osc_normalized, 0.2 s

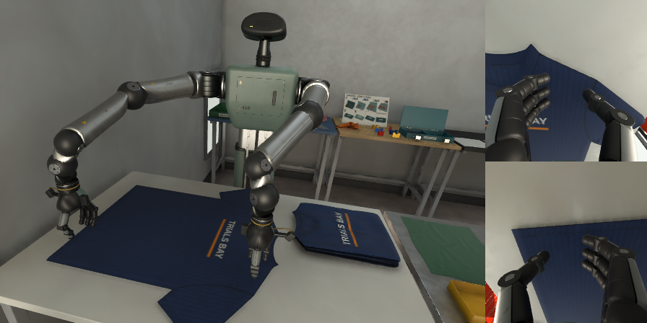R 604 -556 56, 0 2 -100, -99 11 0, 52, tips 0 -36 145, 23 34 147, 0 34 147, -23 34 147. L 671 41 58, 0 0 -100, 99 -10 0, 52, tips 0 36 145, 23 -34 147, 0 -34 147, -23 -34 147. Base. Camera 1259 17 645, -91 -6 -41, -9 99 6

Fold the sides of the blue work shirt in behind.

[0.000, 0.000, 0.000, 0.000, 0.000, 0.000, 0.18, 0.000, 0.000, 0.000, 0.000, 0.000, 0.000, 0.000, 0.000, 0.000, 0.000, 0.000, 0.000, -0.009, 0.006, -0.001, 0.000, 0.000, 0.000, 0.17, 0.000, 0.000, 0.000, 0.000, 0.000, 0.000, 0.000, 0.000, 0.000, 0.000, 0.000, 0.000, 0.000, 0.000, 0.000]
